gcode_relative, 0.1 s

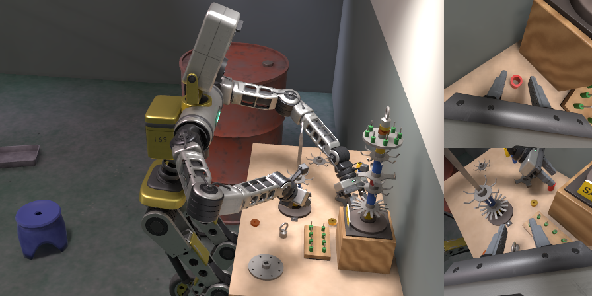R 407 -159 158, 36 63 -69, 87 -50 -1, 45. L 628 -58 58, 45 -58 -68, -79 -61 0, 43. Base. Camera 339 -1601 1205, -11 85 -52, 99 14 1

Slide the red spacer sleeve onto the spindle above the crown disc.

T2 G91 G1 X1.2 Y-1.6 Z-10.4
